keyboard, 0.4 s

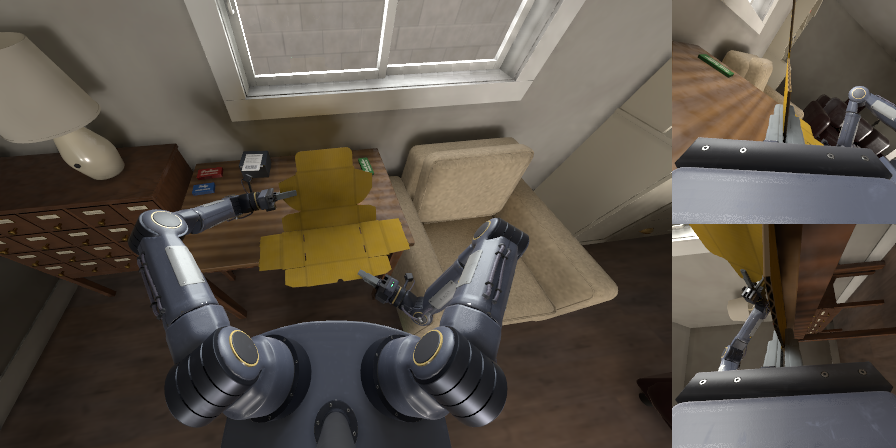R 90 744 313, -83 0 56, 0 100 0, 3. L -159 615 580, 97 -6 24, 17 -52 -83, 2. Base. Head 0 54. Camera 1505, 0 81 58, 100 0 0

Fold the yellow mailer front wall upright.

R> x3 L> d10 r19 s70 i30 e12 j1 x2
